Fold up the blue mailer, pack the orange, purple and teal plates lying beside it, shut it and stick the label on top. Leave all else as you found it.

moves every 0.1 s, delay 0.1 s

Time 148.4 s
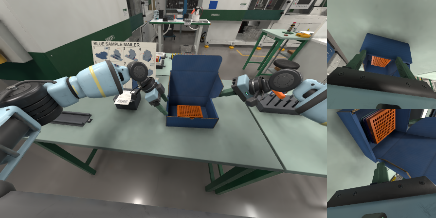C546 R562582354443566550425433503000e630554259 L503596345553585497504501600084e411551302 E505546

R484499505
hold
hold
hold
R491502509
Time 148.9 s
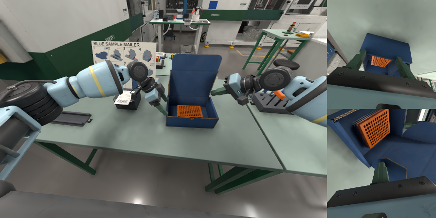C546 R555581354443566549425433503000e627554263 L503596345552585497504501600084e411551302 E505546

R483501516e487498517
R482503520e485499518
R486503522e484500518
R490505523e484501517
R495505520
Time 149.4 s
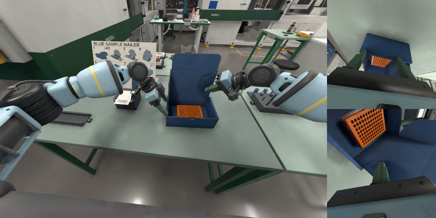C546 R549581361443566549426433503000e621553270 L503596345553585497504501600084e411551302 E505546

R503501501
R511498480
R521498471
R530500473
R537502483
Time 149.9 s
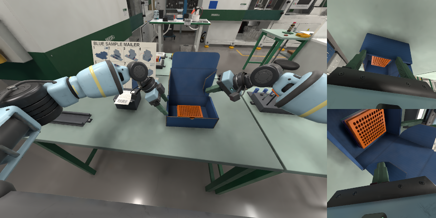C546 R552580357443566549426433503000e625553266 L503595345553585497504501600084e411551302 E505546

R539500491500499500540
R527487493499500500540e511491484
R511471493500499499540e507484491
R502462494504494491540
R499461495507490483540
